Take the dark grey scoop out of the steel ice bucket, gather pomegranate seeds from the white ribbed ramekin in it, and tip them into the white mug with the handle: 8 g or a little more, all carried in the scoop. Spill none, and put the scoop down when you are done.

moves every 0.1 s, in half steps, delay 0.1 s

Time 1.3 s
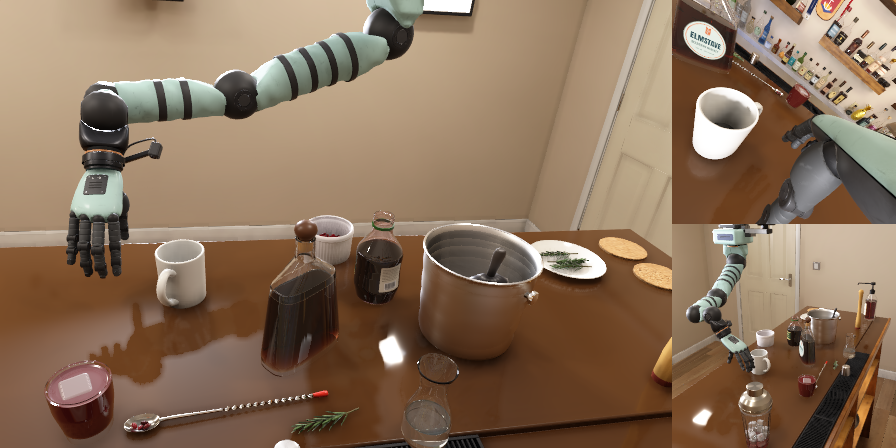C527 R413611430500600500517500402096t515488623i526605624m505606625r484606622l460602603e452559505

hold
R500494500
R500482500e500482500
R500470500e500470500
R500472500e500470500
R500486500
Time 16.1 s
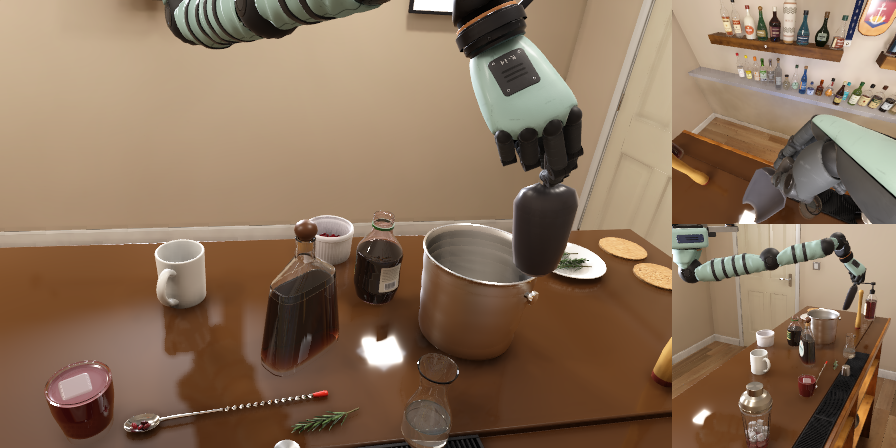C527 R558540367546585526514522404002t514538624i521555625m505553625r488543556l472540551e478510438

R482510442499530493500
R481512448498528495500
R487508463499520497500
R491508479499512497500
R495502488498508499500
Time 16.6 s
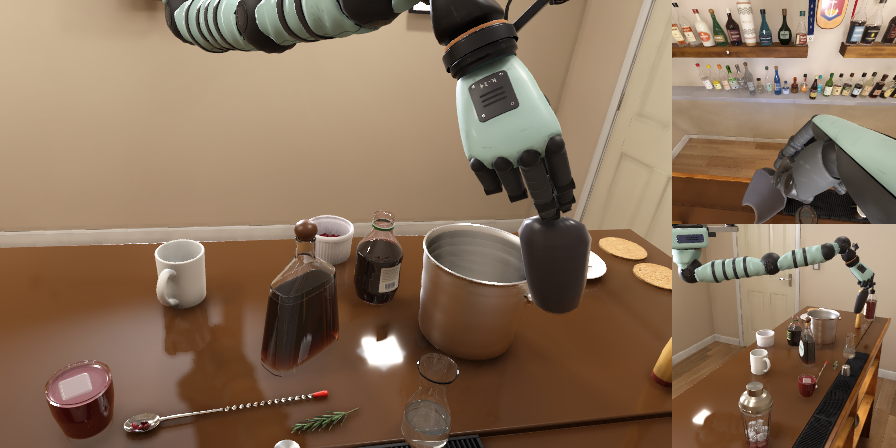C527 R554542355555582516494522403001t515538624i521555626m505553625r488543556l472540551e478516437

Rt505521491i499483492m500491495
Ri499483493m500492496
Rt504520492i499484493
hold
hold
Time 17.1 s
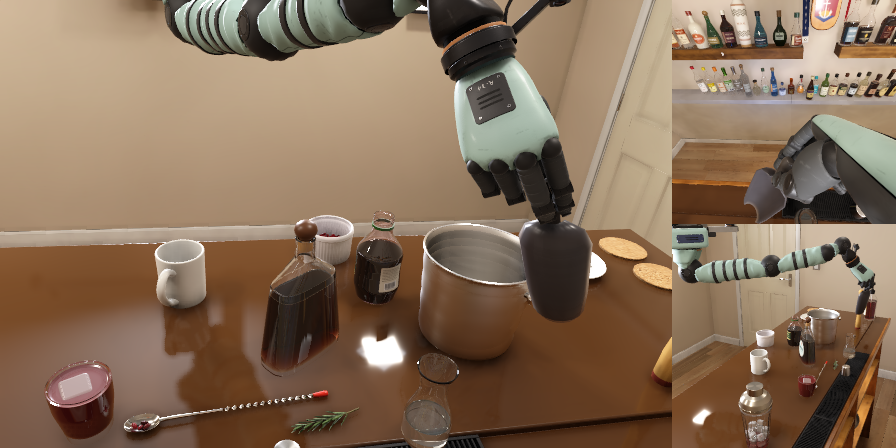C527 R554543354554583514492522403002t515537624i521555626m505553624r488543556l472540551e479517438

B499502500
B495505500
B489510501
B483515502
B477520503
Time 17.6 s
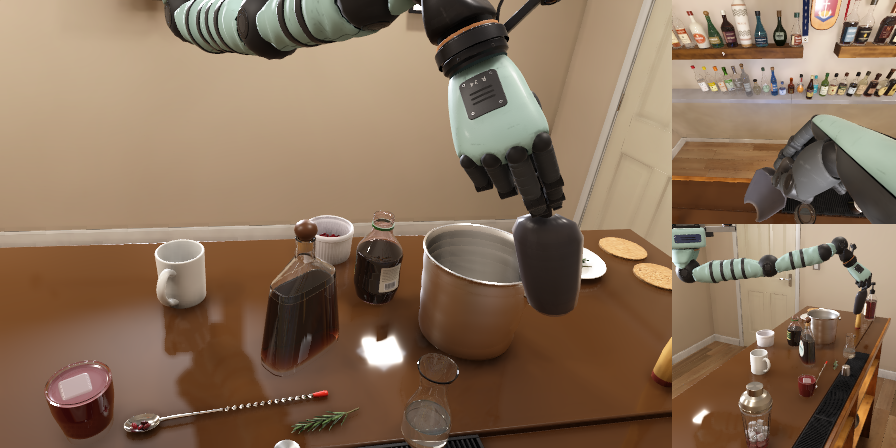C527 R553543358554583515493522403002t515537624i521555626m505553624r488543556l472540551e478517441

B472525503
B467529503
Rm500493497 B463533503
B459536504
B456539505
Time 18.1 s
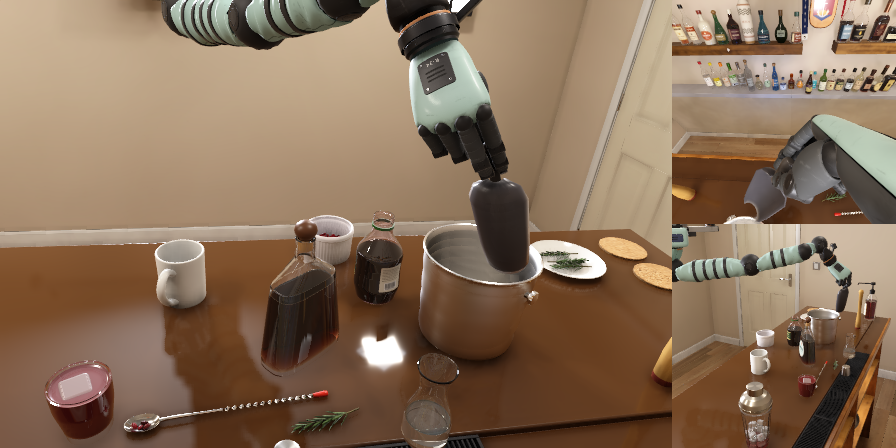C527 R546543382554583515494522403002t515537624i521555626m505553625r488543556l472540551e471517462

B453541505
B450544505
B449545505
B449546505
R500500500 B449546505
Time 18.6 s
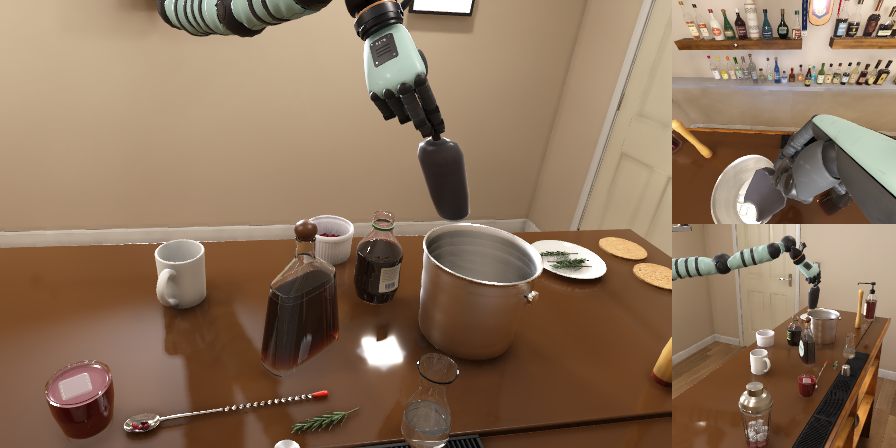C527 R534543422554583516496522403002t515537624i521555626m505553625r488543556l472540551e456517503

B448545505
B449544505
B451543505
B454541504
B458538504
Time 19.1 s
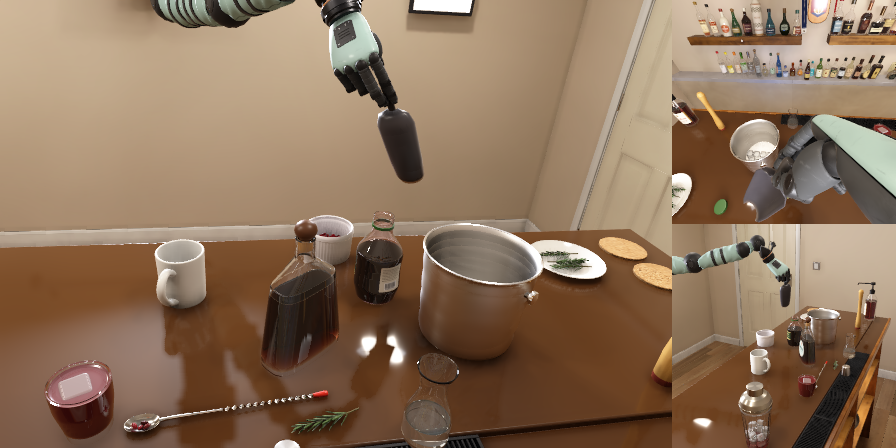C527 R523543455554583517497522402002t515537624i521555626m505553625r488543556l472540551e445518532

B461534504
B465531504
B469527503
B474523502
B480518502
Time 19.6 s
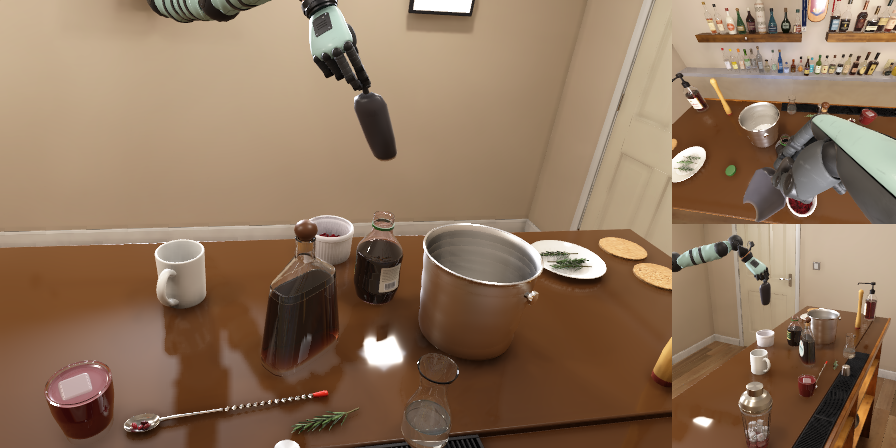C527 R514543481553583518499522402002t515537624i521555626m505553625r488543556l472540551e434518558

B485513502
Rt504520492i499483492m500494497 B491508501
B496503500
hold
hold
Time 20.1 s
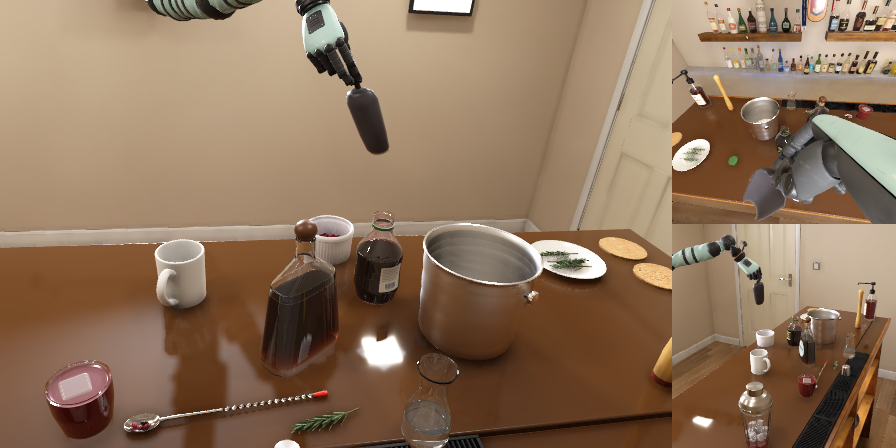C527 R511543489553583518499522402002t515537624i521555625m505553625r488543556l472540551e430518567

hold
hold
R496506495501504498500
R492512489501508498500
R483522477503516499500
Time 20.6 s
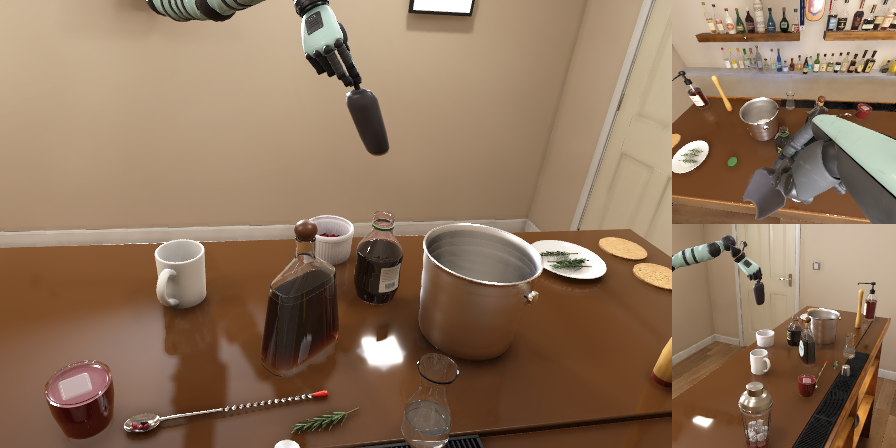C527 R510544488554582517497522403002t515537624i521555625m505553625r488543556l472540551e430519567

R476530466504522497500
R463540459502526497500t505522492i499483492m500493497
R456542457502528497500t505525490i498481491m500492496
R449546460504530497500t506528487i498480490m500490495
R445544462504530497500t506529487i498479490
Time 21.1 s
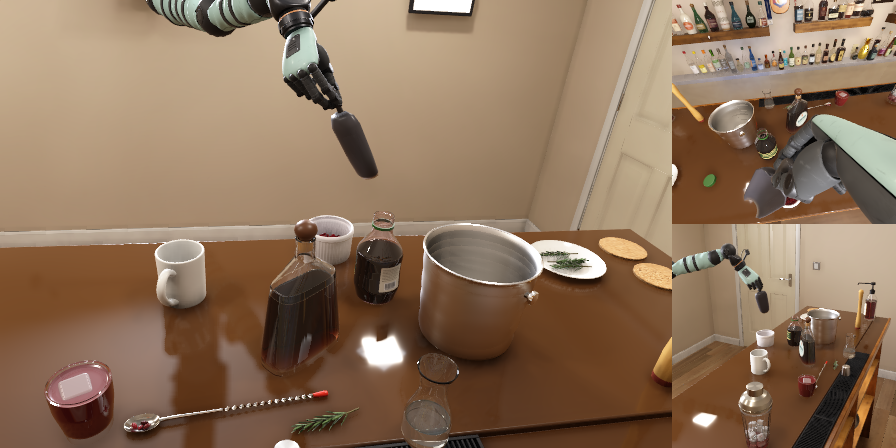C527 R501553478559580507476526406002t515537624i521554625m505553625r488543556l472540551e430527567

R447542472502530497500
R447540480502528497500
R447538489504526497500
R445536492504528497500
R446534497502526497500
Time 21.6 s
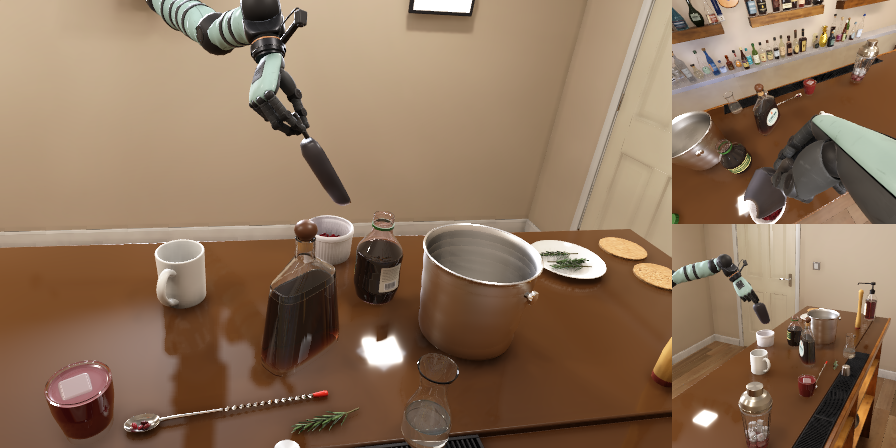C527 R485564471562578493453530417002t515537624i521554625m505553625r488543556l472540551e430538568

R452530500502522497500
R464524503503518499500
R477514503502512501500
R490506501
Rt506526489i498480491m500492496
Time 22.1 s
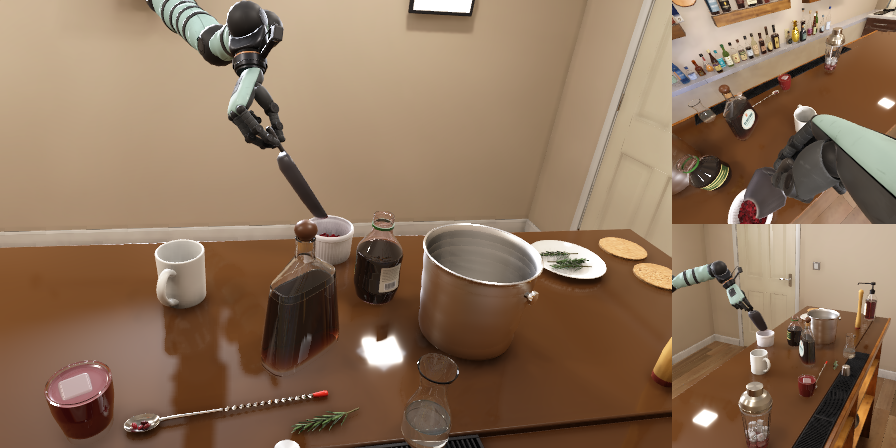C527 R475571471562577484440533427002t515537624i521554625m505553625r488543556l472540551e429545569

R500500500t505520492i499484492m500495497
hold
R502500501m500495498
R503506499503504499500
R504514500504506500500
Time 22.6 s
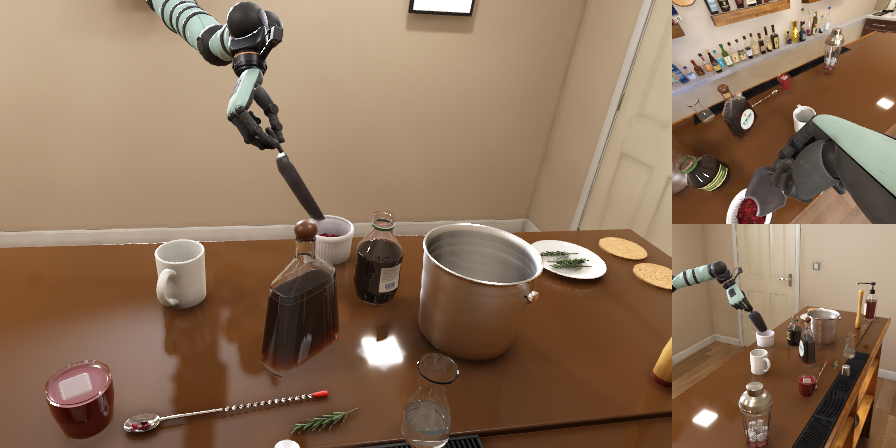C527 R475571471562577484440533427002t515537624i521555625m505553625r488543556l472540551e429545569

R507526499506508501500
R509536505506512501500
R510538503506512501500
R513536501504508500500
R513530498503504499500t505522491i499483492m500494497
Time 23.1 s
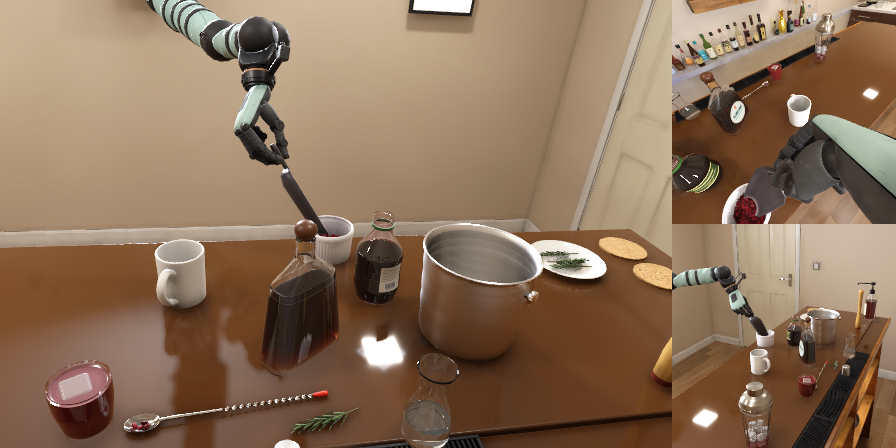C527 R477580472560578483433536435002t515537624i521555625m505553625r488543556l472540551e431542570

R513530501t504520493i499483493
R513524498
R513520501m500495498
R513516501
R512518500
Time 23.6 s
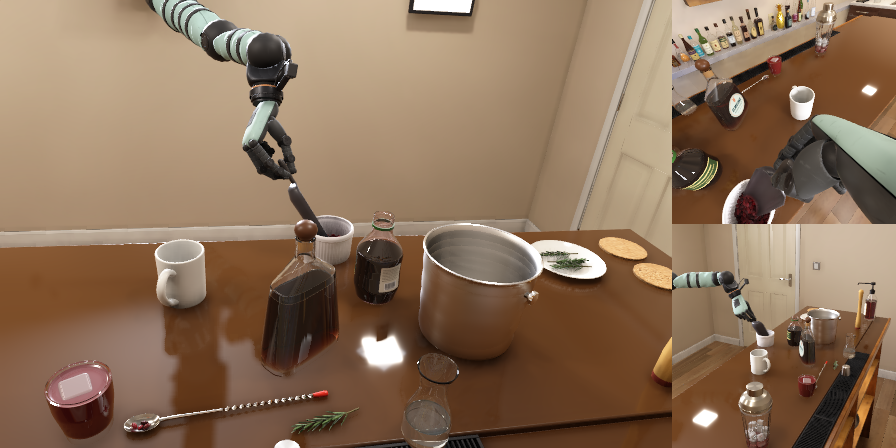C527 R482587471560578483433537436002t515536624i521554625m505553625r488543556l472540551e432542570

R509514500501502498500
R503514504503506495500
R496514500506508490500
R491516500510512487500
R492514502510514487500
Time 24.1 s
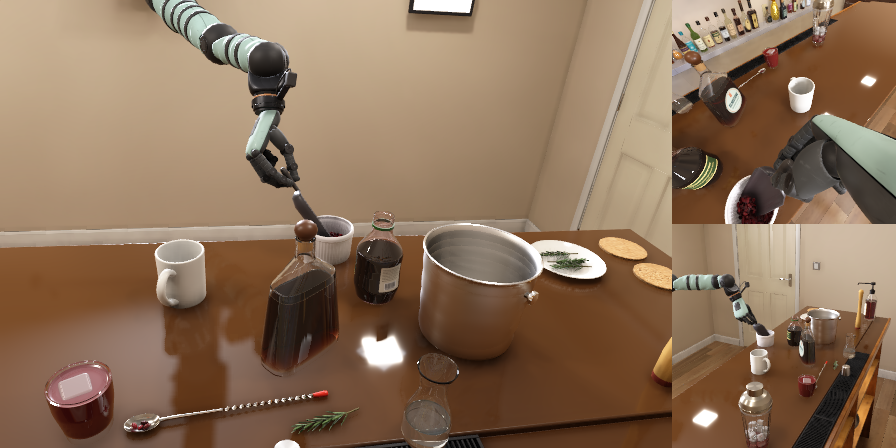C527 R482591471563576482432543441002t515537624i521554625m505553625r488543556l472540551e431544570

R492516502511512485500
R493516501512512486500
R493512501511512488500t505524490i499482492m500493497
R496510503508508491500t505521492i499484493m500495498
R493512501505504491500t505522491i499483492m500495497
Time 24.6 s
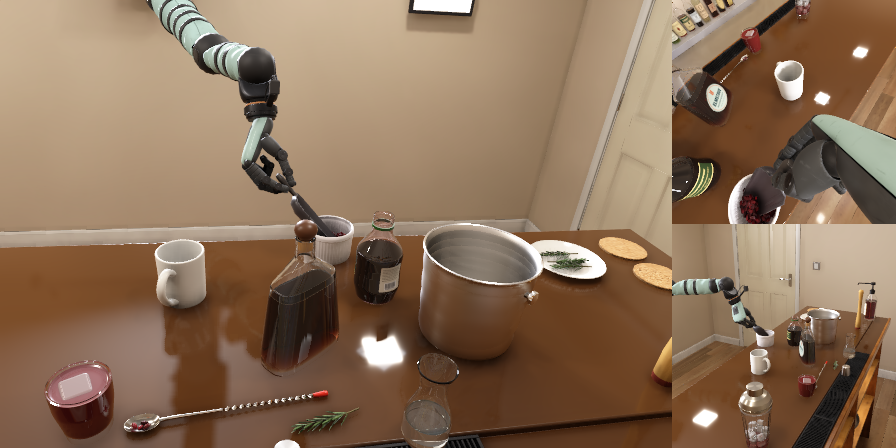C527 R480594472570569481432557455002t515536624i521554625m505552625r488543556l472540551e425551568

R497508501503502495500t505526489i498481491m500494497
Rt505529487i498480490m500493496
Rt505530486i498479490m500492496
hold
hold
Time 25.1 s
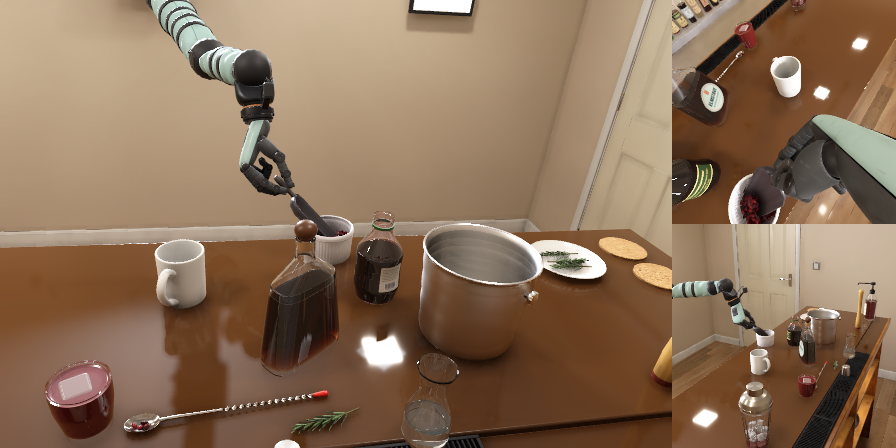C527 R480595472572567481433560456002t515537624i521554625m505552625r488543556l472540551e424554568

hold
hold
hold
hold
hold
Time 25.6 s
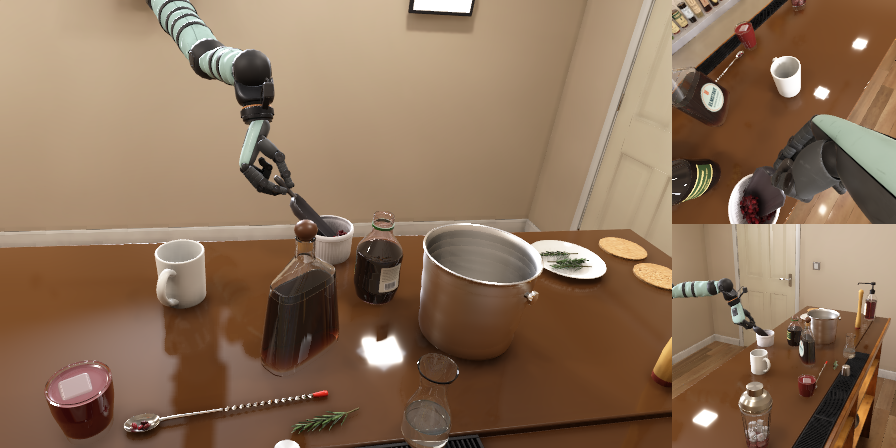C527 R480595472572567481433560456001t515537624i521554625m505552625r488543556l472540551e424554568

hold
hold
hold
R499504502501500498500
R497504501502500497500
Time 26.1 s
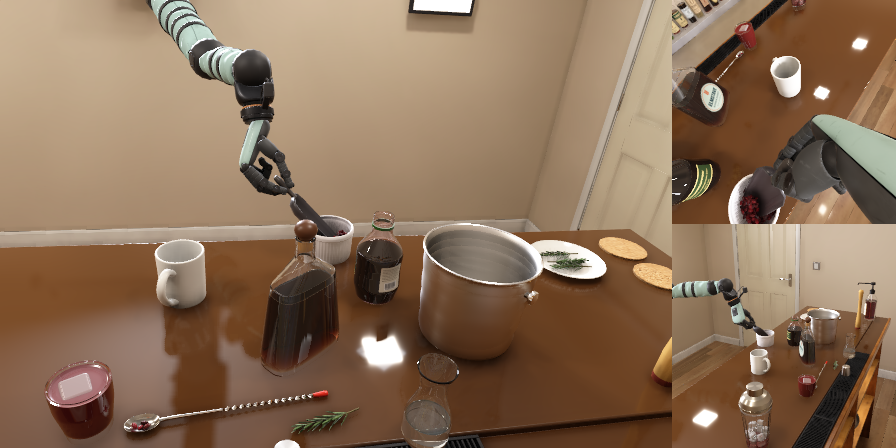C527 R480595472572567481433560457001t515537624i521554625m505552625r488543556l472540551e423554568

R495506502501502494500
R489510499503502490500
R487510499503502490500
R489508503502502492500
R492508502503502490500
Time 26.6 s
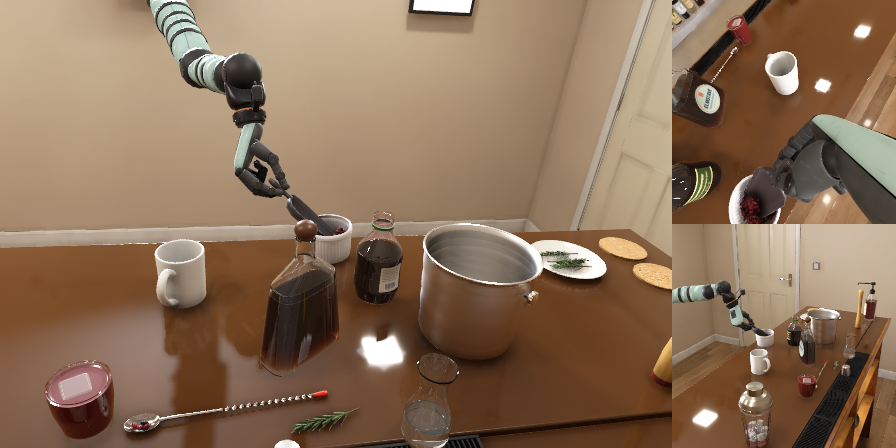C527 R478596472576562481436565459001t515537624i521554625m505553625r488543556l472540551e418559567

R487512499504502489500
R485512498502500488500
R485512498503500486500
R479518500504500481500
R478518502502500480500
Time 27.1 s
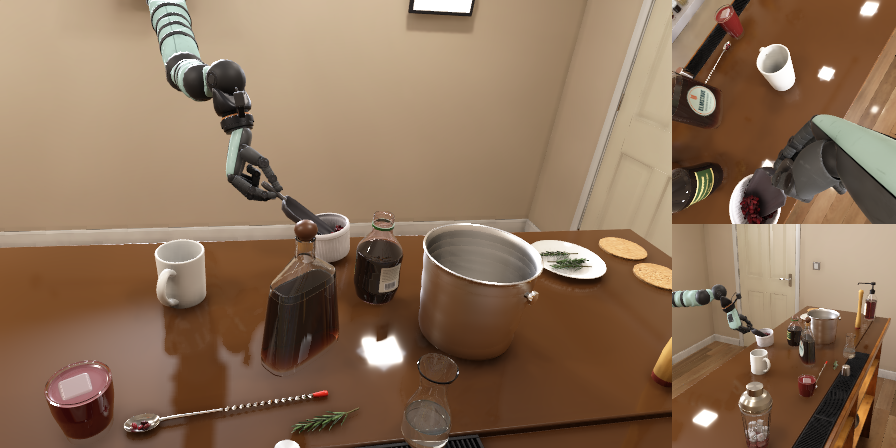C527 R474598471582554481443573462001t515537624i521554625m505553625r488543556l472540551e409562564

R479518500501498482500
R482518499501498482500
R482520504501500482500
R485516503500498484500
R487514499501498487500
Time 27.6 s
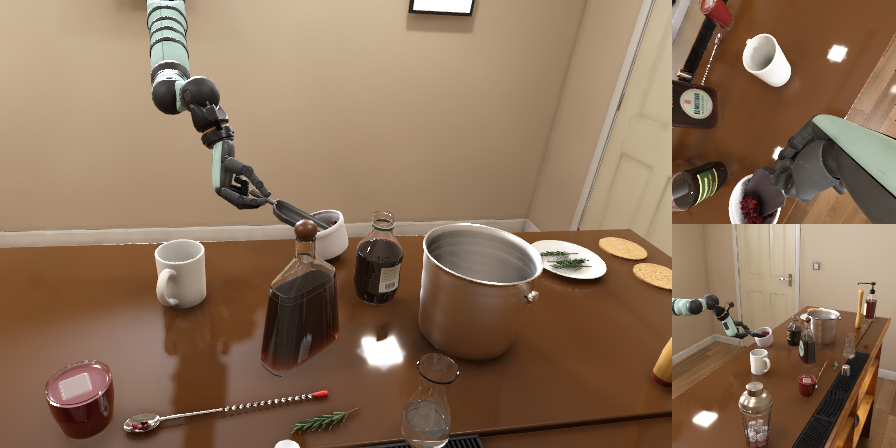C527 R468602472591538481458582463001t515537624i521554625m505553625r488543556l472540551e398568563

R486510501500500488500
R486504501500500491500t504522491i499483492m500496498
R484504500501500489500t504520492i499484492
R484506496504500481500t504521491i499483492
R482518499506500473500
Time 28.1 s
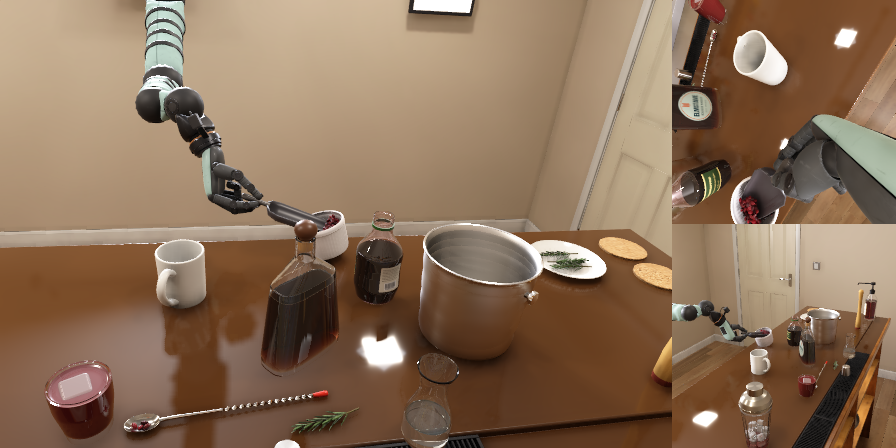C527 R465603472594529481466587463002t515537624i521554625m505554625r488543556l472540551e395570564

R484522500504500468500t505524490i498481491m500493497
R485524506504502468500t505527488i498480490m500491496
R489514503505502471500t506528487i498479489
R494504499503500474500t505525489i498481490m500492496
R498496499501500478500t505519493i499484493m500495498
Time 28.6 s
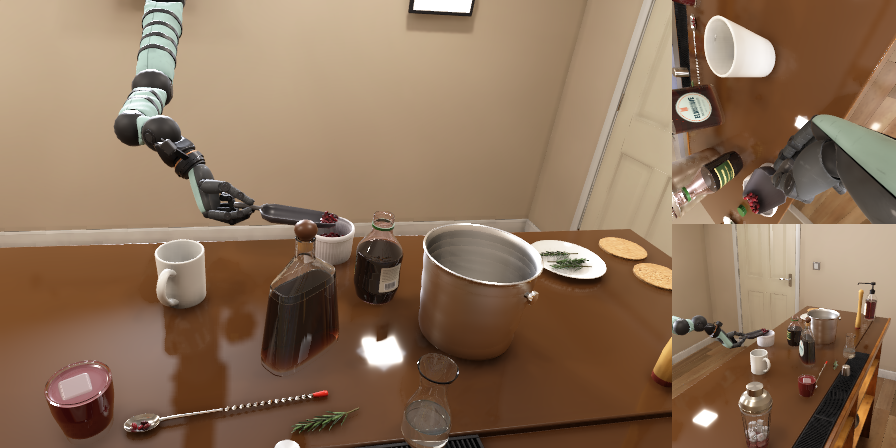C527 R461607472598502481492594468002t514537624i521554625m505554625r488543556l472540551e387574564

R500494500499500481500
R501490498500500484500
R499486497499500486500m500496498
R501488498499500486500
R500488500499500486500
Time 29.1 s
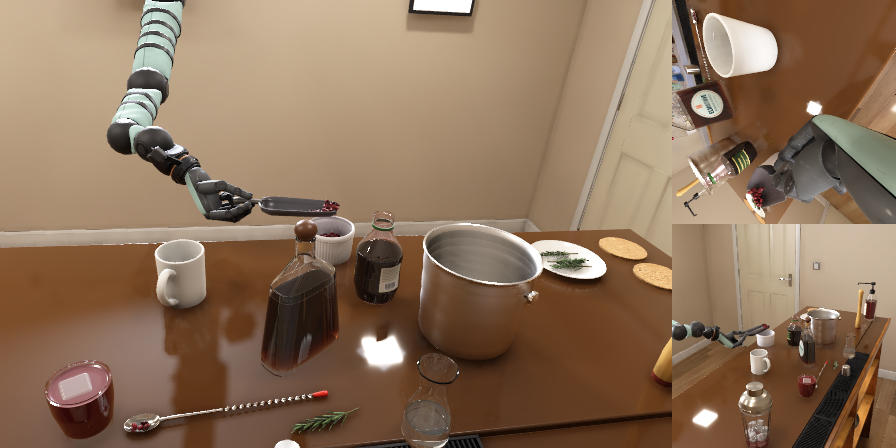C527 R461604472597486481507594467002t514536624i521554625m505553625r488543556l472540551e385573563

R501484498498500487500
R499486497498500487500
R500486500498500487500
R499484502500500488500
R500484500500500488500
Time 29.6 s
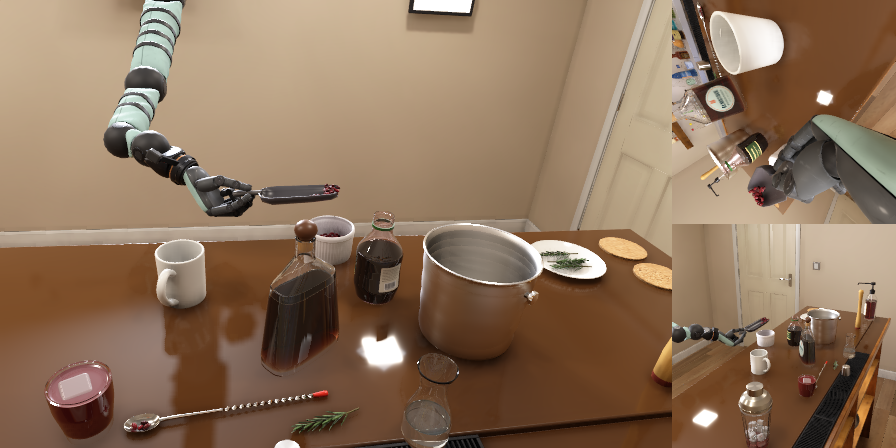C527 R461600472595474481519592466002t514536624i521554625m505554625r488543556l472540551e384572563

R501484498498500487500
R501484503500500488500
R500484500499500490500
R501488498498500492500
R503492499499500493500
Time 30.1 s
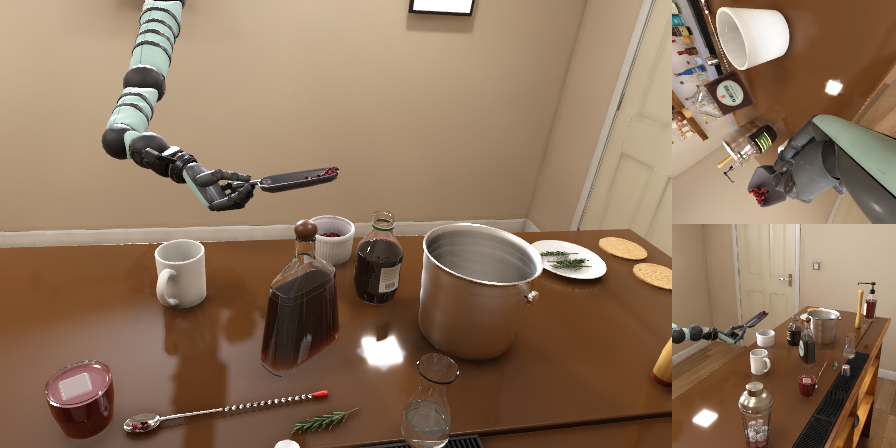C527 R461594471591463481529589464002t514536624i521554625m505554625r488543556l472540551e383570562

hold
R500498500t505521492i499485493
hold
hold
hold
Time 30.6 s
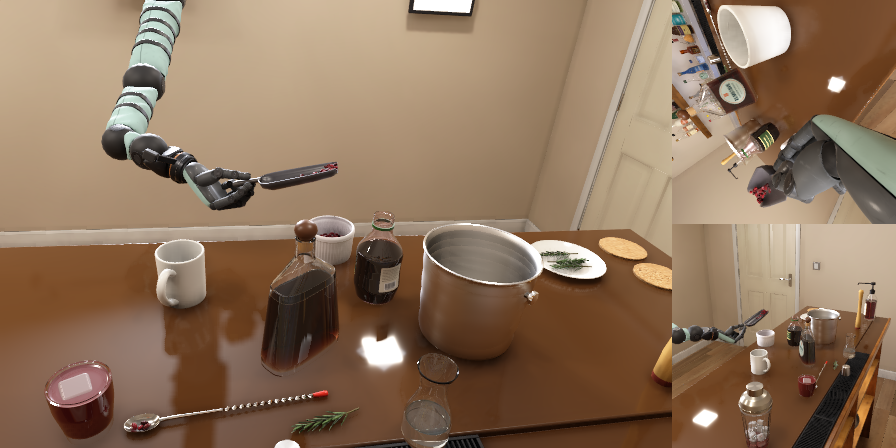C527 R461594471590462481530589465002t514536624i521554625m505554625r488543556l472540551e383570562

hold
hold
hold
hold
R497502496501502503500
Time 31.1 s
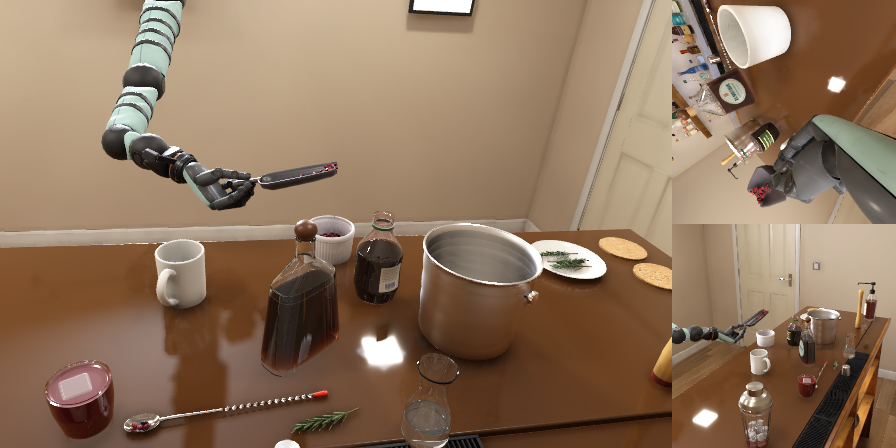C527 R461594471590462481530589464002t514536624i521554625m505554625r488543556l472540551e383570562

R494504490499504506500
R487506486500508509500
R483508477500510509500
R481512476501512507500
R481504473501514507500t506523491i499484493m500495498
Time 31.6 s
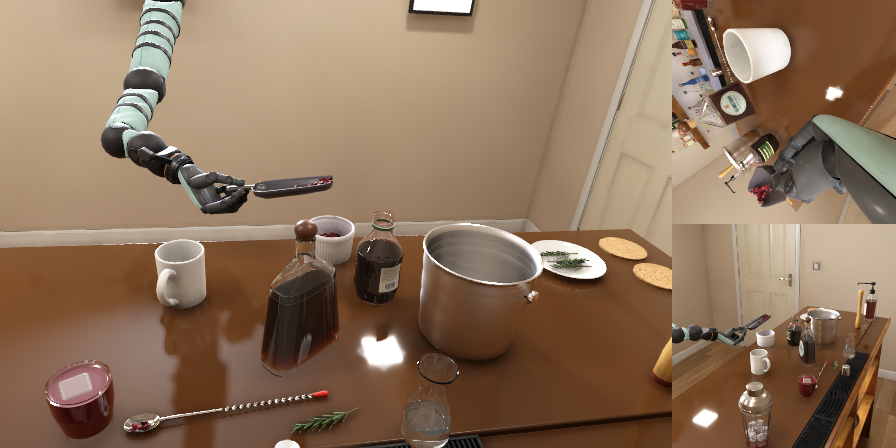C527 R457596466591468474520590462002t514536624i521554625m505554625r488543556l472540551e383573563

R480510478502514505500t506521492i499485493m500496499
R481506476501512503500
R485506485502510501500
R491504492500508500500
R497504496
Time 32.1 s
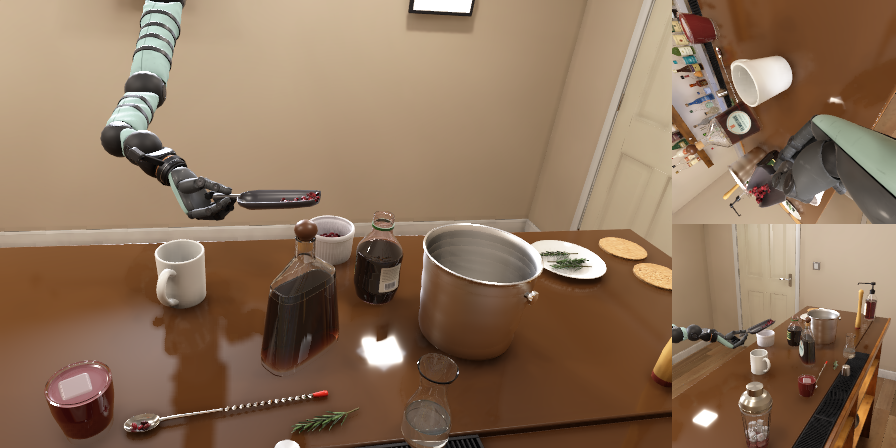C527 R453598461589472464514591461002t515536624i521554625m505553625r488543556l472540551e383576565

R499500497
R500498500500500500500
hold
hold
B500500499
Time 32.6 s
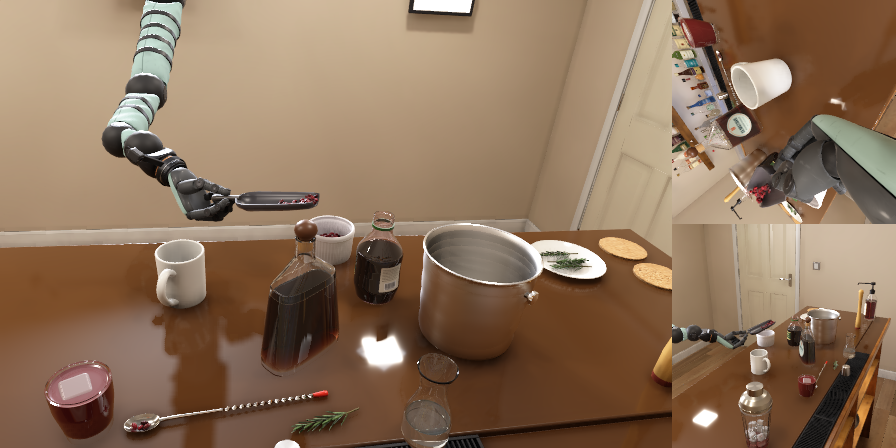C527 R453598461589472464513591461002t515536624i521554625m505553625r488543556l472540551e383576565

B498502491
B494506474
B490510457
B488513448
B488513447
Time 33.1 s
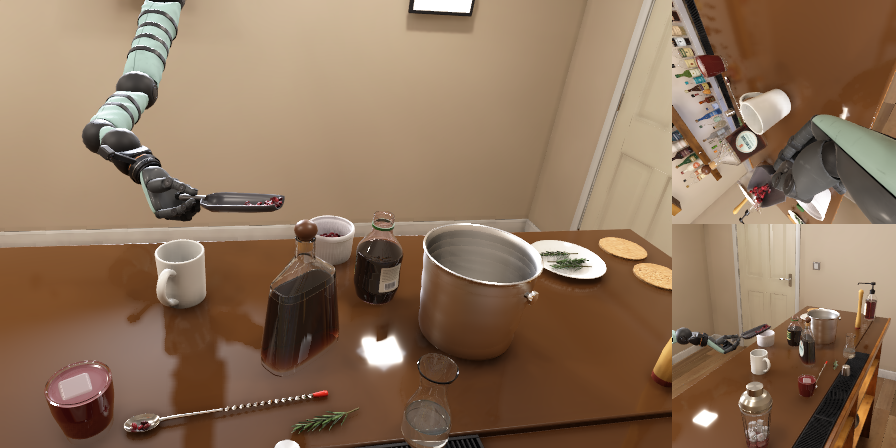C527 R429598458584472454509591460002t515536624i521554625m505553625r488543556l472540551e372576570

B490511454
B493507468
B497503486
hold
hold
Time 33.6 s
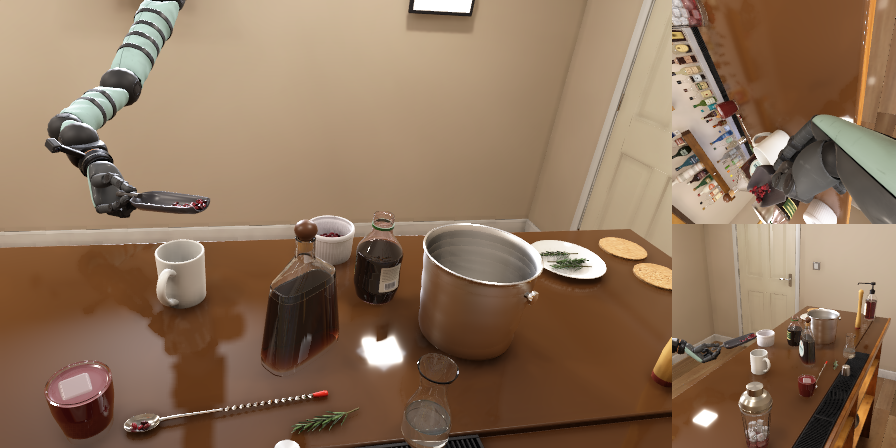C527 R408598458579472446505591459002t515536624i521554625m505553625r488543556l472540551e362576576

hold
hold
hold
R498500499500502500500
R495500497500504500500
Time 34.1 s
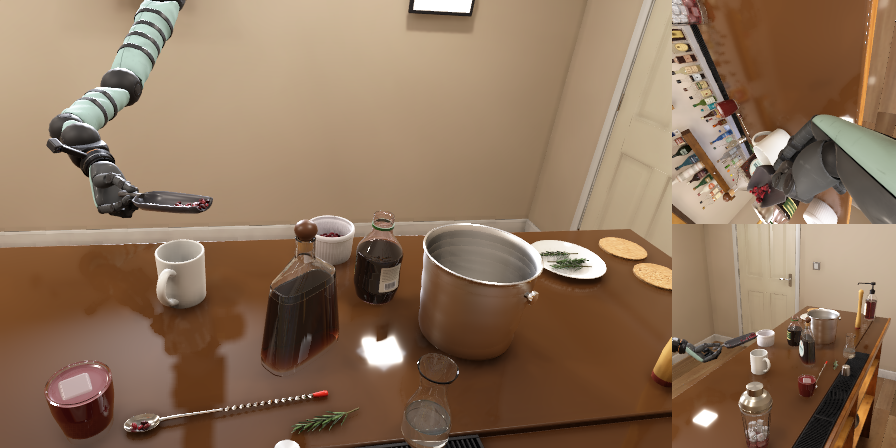C527 R409598458579472446505591459002t515536624i521554625m505553625r488543556l472540551e363576575

R488500493502506501500
R481500489501510503500
R477502487501512503500
R477506487502512501500
R477506487500512500500
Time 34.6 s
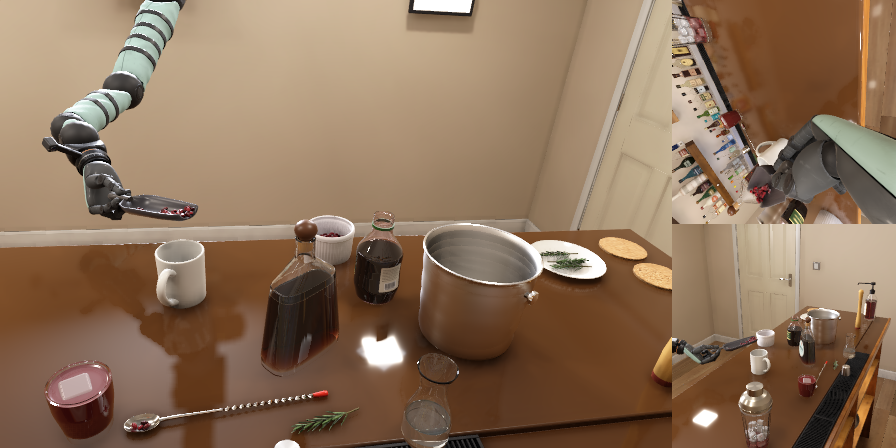C527 R403599455574474438499592460002t515536624i521554625m505553625r488543556l472540551e363579577

R480504491501510503500
R485500494501508503500
R491498492
R496504495
hold
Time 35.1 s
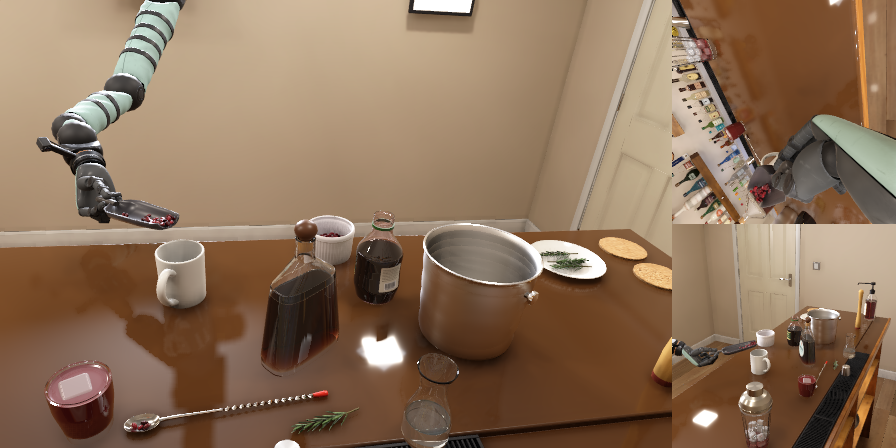C527 R400600453571475434496592461002t515536624i521554625m505553625r488543556l472540551e363580578

hold
hold
hold
hold
hold
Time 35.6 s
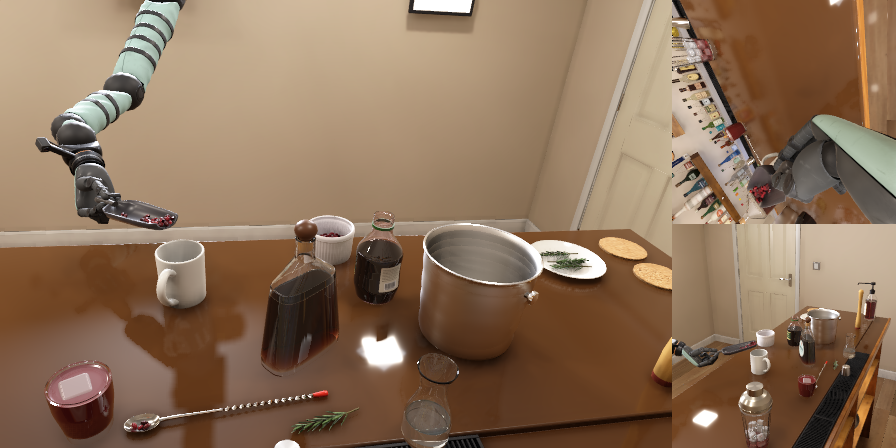C527 R400600453571475434496592461002t515536624i521554625m505553625r488543556l472540551e363580578

hold
R500498500501500503500
R500494500502500508500
R500488500505500516500
R500488500504500521500
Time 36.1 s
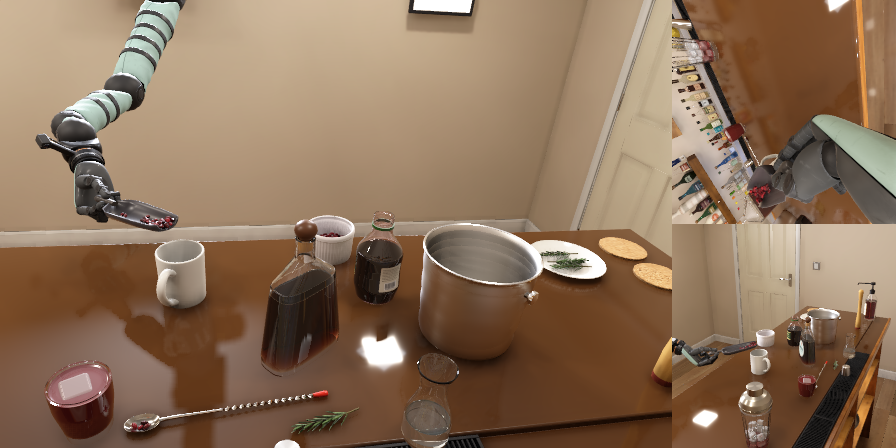C527 R399599453572482434489592463002t515536624i521554625m505553625r488543556l472540551e364580578

R502486501505500524500t504523491m500495498
R501484498507498525500t504521492m500496498
R501480494505498524500t505522491m500495498
R505480496503500523500t505525489i499483492m500494497
R507482499501500523500t505524490i499484492
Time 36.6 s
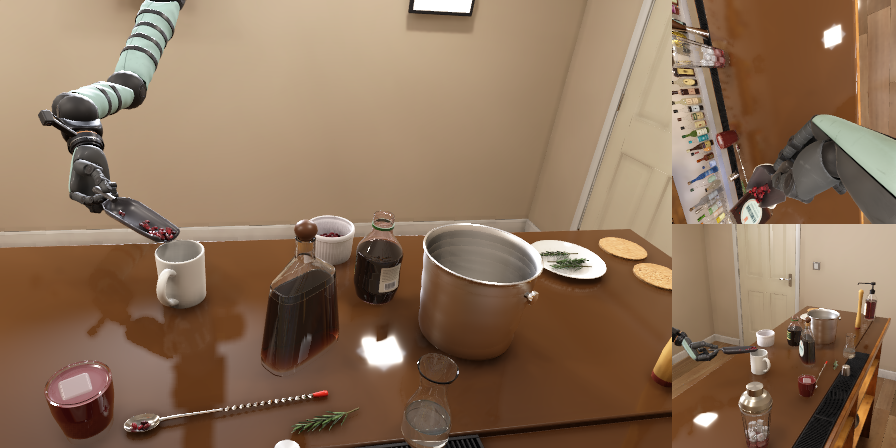C527 R400595453575500434471590467002t515536624i521554625m505553625r488543556l472540551e365578576

R505478496501498523500t505522491i499485493m500495498
R506478494501498523500t505520492m500496498
R508478493502498522500t505522491m500495498
R510480494503498520500t505521492m500496498
R508476493500498521500
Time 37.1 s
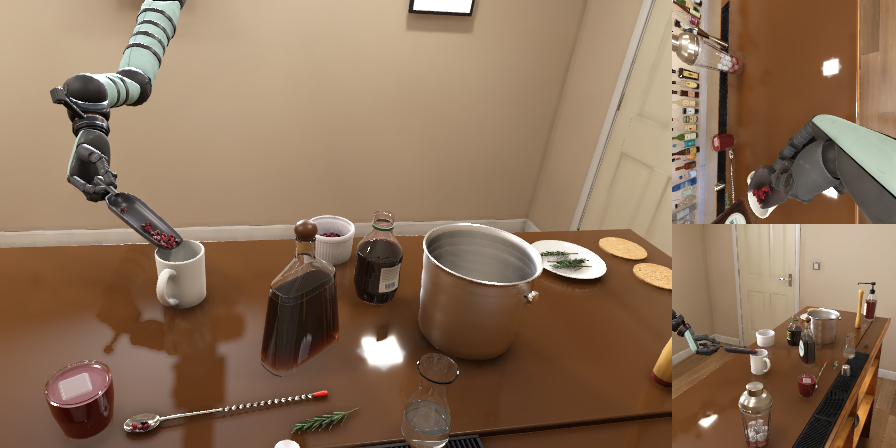C527 R402590452574518435452582468002t515536624i521554625m505553625r488543556l472540551e370575574

R510480494501498519500
R510480494501498519500
R508480493499496518500
R510484494500496516500
R509484491502498517500
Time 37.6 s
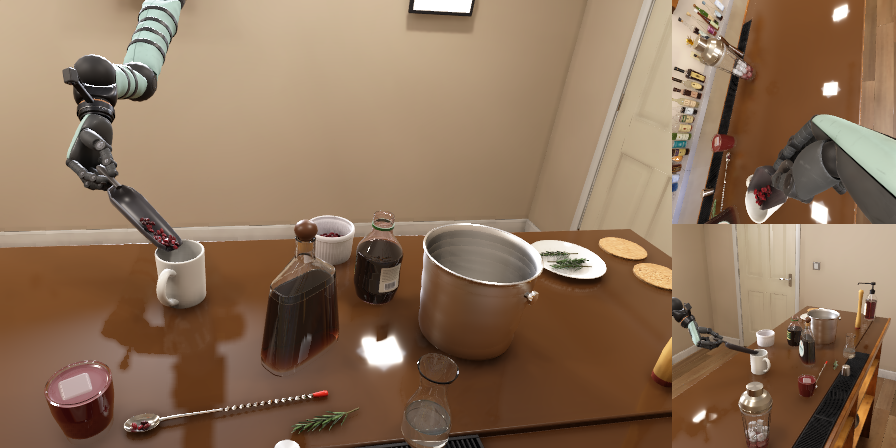C527 R404585450572531438439572466002t515536624i521554625m505553625r488543556l472540551e375571572

R514478492501498519500t505522491m500495498
R514478492501498519500
R516480493504498518500t505525489i499483492m500494497
R515480490505498516500t505528487i498481491m500492496
R516480488506498517500t506529487m500491496
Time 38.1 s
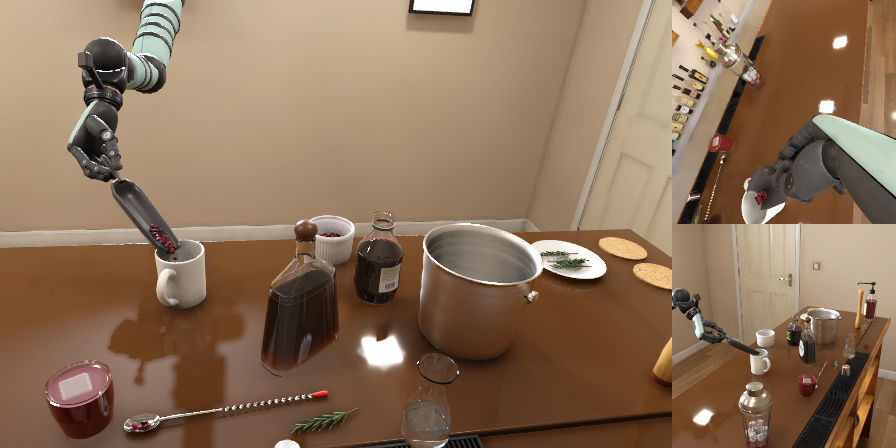C527 R408580448567545441429561466002t515537624i521554625m505553625r488543556l472540551e382565569

R517480486506498517500t505526489i499482492m500493497
R518480489505498516500t506527488i498481491m500492496
R513488493504498514500t506529487m500491496
R509492496502500508500i498480490
Rt505526489i499482491m500493497
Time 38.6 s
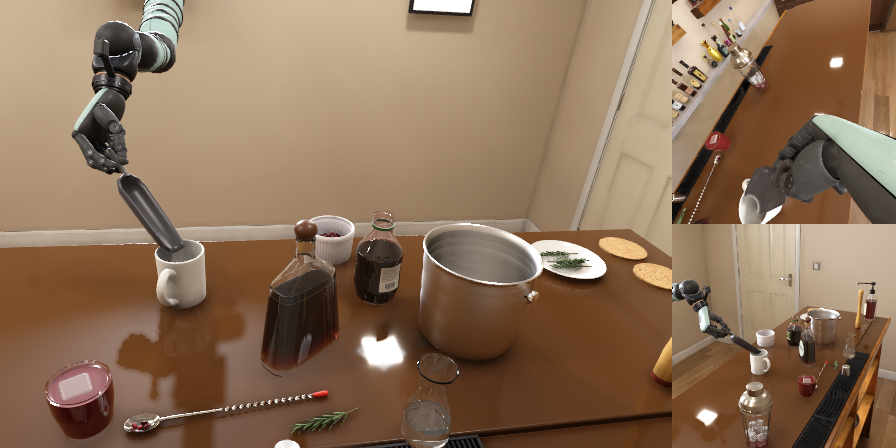C527 R411576445561557445421552467001t515537624i521554625m505553625r488543556l472540551e392550564

Rt504519493i499485493m500496498
R502500501499500502500
hold
Rt505520492
hold
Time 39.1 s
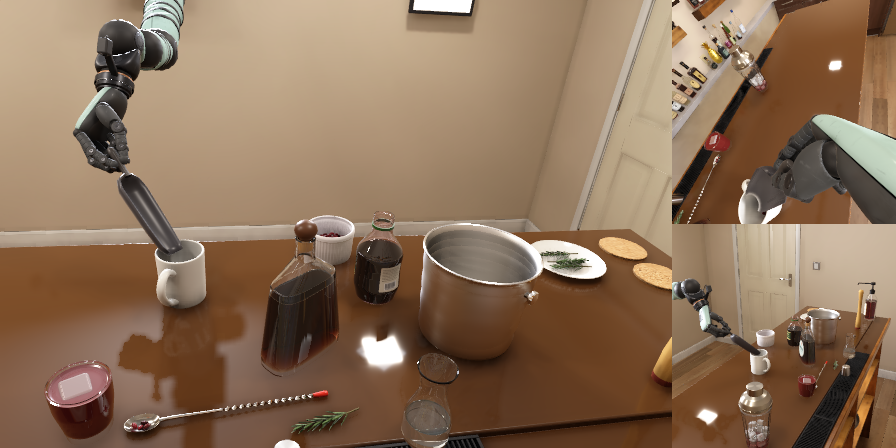C527 R412576445560558445421551467002t515536624i521554625m505553625r488543556l472540551e393549565

R500500500
hold
R498498499501500498500
R495492502500502496500
R488484505499504493500
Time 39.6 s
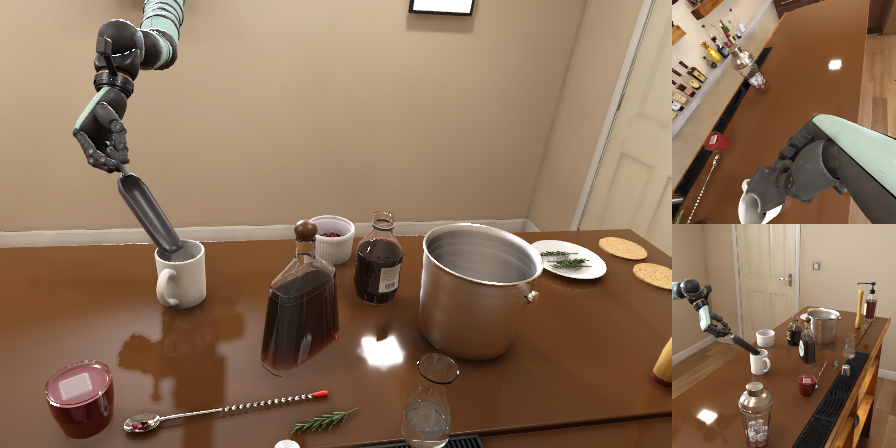C527 R411575445561557445421552467002t515537624i521554625m505553625r488543556l472540551e392550565

R482474508500506491500
R475464511498506492500
R471464507499502497500
R468474505502498505500
R467476502500494512500t504522492i499484493m500495498
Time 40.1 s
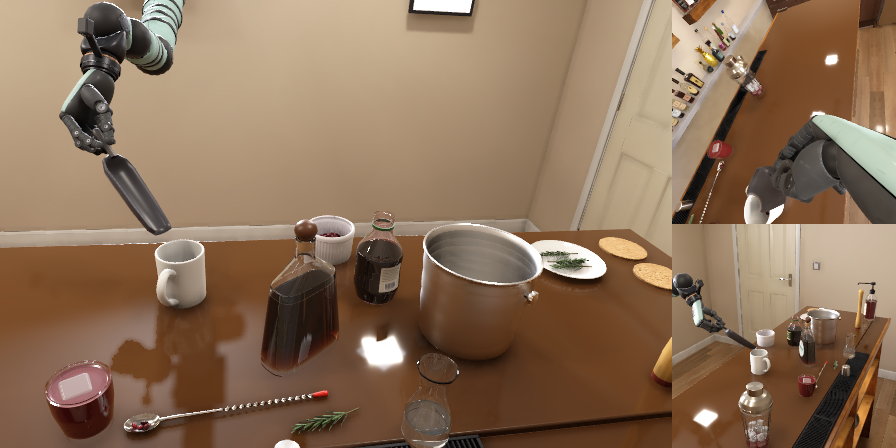C527 R405568447561554442422555470002t515537624i521554625m505553625r488543556l472540551e389552565

R467486502503492515500t504520492i499485493m500496498
R467490502505492516500
R473496508503494515500t504522492i499484493m500495498
R480500507503496511500t504520492i499485493m500496498
R489500503502496508500t504523490i499483492m500494497
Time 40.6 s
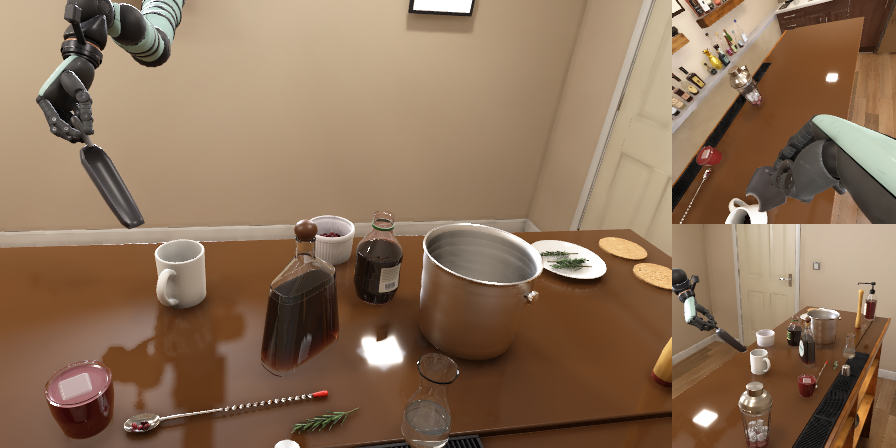C527 R396565449557564448418545466002t515537624i521554625m505553625r488543556l472540551e389547563

R492500502t504521492i499484493m500495498
Rt504520492i499485493
hold
hold
B500499504
